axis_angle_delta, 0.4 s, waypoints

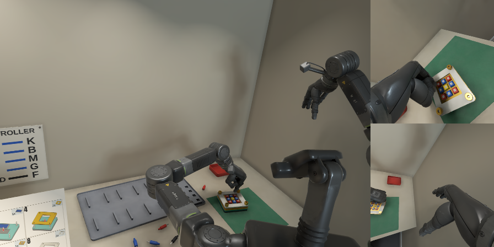R 545 -86 1294, 0 0 -100, 100 -1 0, 96, tips 15 -12 123, 21 106 124, 4 106 125, -13 107 122, -28 104 102. L 578 119 865, 0 0 -100, -37 93 0, 0, tips 22 -44 81, 17 -48 125, 6 -44 74, -10 -41 66, -22 -38 60. Base. Camera -459 280 1599, 92 8 -39, 14 -99 10

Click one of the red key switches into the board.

right position: 0.0 0.0 0.0; rotation: 0.03 0.66 0.75 0.4
left position: 0.0 -0.4 -2.2; rotation: -0.38 0.19 0.91 0.4; thumb: 0.0 0.0 0.1; index: 0.0 0.0 0.0; middle: 0.0 0.0 0.0; ring: 0.0 0.0 0.0; little: 0.0 0.0 0.0
base: -0.1 0.0 0.0
